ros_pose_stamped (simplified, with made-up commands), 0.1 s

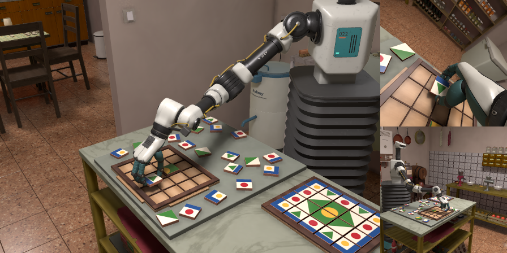R 468 -686 65, 0 1 -100, 69 -73 0, 46, tips 14 15 125, 24 75 125, 6 76 125, -10 43 56, -22 42 51. Base. Camera 1475 -466 751, -89 -8 -45, -7 100 -3
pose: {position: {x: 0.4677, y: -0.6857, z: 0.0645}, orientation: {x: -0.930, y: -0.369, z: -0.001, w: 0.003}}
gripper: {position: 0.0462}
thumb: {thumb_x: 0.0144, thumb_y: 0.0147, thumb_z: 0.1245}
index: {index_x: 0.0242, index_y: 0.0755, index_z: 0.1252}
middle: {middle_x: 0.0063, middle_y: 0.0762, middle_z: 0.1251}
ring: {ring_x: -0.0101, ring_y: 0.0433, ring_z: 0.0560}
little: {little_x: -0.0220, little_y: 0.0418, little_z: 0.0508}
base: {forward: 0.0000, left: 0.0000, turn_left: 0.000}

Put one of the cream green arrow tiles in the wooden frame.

pose: {position: {x: 0.4697, y: -0.6939, z: 0.0566}, orientation: {x: -0.941, y: -0.339, z: -0.001, w: -0.001}}
gripper: {position: 0.0316}
thumb: {thumb_x: 0.0152, thumb_y: 0.0269, thumb_z: 0.1233}
index: {index_x: 0.0233, index_y: 0.0688, index_z: 0.1242}
middle: {middle_x: 0.0065, middle_y: 0.0711, middle_z: 0.1240}
ring: {ring_x: -0.0103, ring_y: 0.0431, ring_z: 0.0558}
little: {little_x: -0.0216, little_y: 0.0418, little_z: 0.0507}
